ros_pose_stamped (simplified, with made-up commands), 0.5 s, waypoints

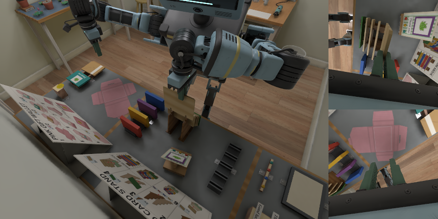R 382 -409 299, 0 0 -100, -52 -85 0, 28. L 469 60 291, 1 4 -100, 99 -16 0, 4. Base. Camera 890 211 785, -54 -29 -79, -44 90 -3
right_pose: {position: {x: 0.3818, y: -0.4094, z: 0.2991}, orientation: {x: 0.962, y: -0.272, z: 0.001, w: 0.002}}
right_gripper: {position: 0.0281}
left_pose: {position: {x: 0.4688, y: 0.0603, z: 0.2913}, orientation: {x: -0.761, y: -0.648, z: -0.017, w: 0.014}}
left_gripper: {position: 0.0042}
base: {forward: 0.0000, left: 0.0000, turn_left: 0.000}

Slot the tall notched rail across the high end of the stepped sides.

right_pose: {position: {x: 0.3818, y: -0.4089, z: 0.2993}, orientation: {x: 0.963, y: -0.268, z: -0.001, w: 0.002}}
left_pose: {position: {x: 0.4684, y: 0.0588, z: 0.2754}, orientation: {x: -0.761, y: -0.648, z: -0.016, w: 0.013}}
left_gripper: {position: 0.0001}
base: {forward: 0.0001, left: 0.0000, turn_left: 0.000}
